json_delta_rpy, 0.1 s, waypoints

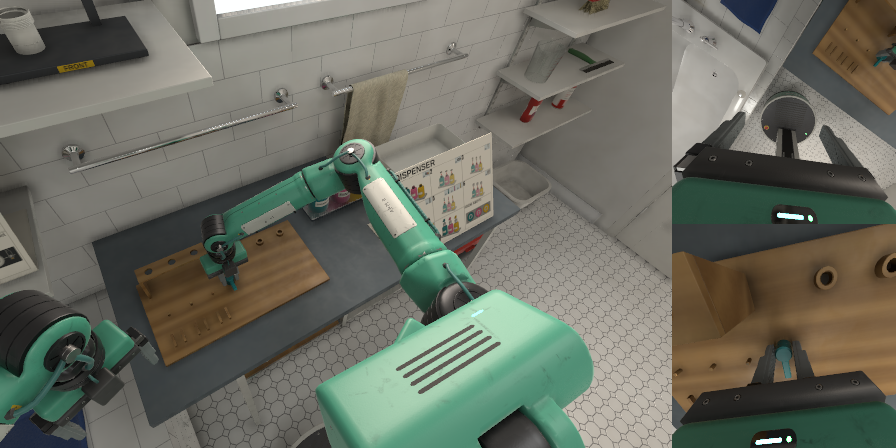R 627 -229 28, 0 0 -100, -40 -92 0, 25. L 453 122 371, 0 0 -100, 0 -100 0, 110. Base. Camera 149 98 957, 29 -56 -78, -84 -54 8

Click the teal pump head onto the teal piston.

{"right": {"position": {"x": 0.2, "y": 0.2, "z": -0.3}, "rotation": {"roll": -0.1, "pitch": -0.4, "yaw": 0.0}, "grip": 0.00}, "left": {"position": {"x": 0.4, "y": 0.2, "z": -0.2}}, "base": {"forward": 0.0, "left": 0.8, "turn_left": 0.1}}
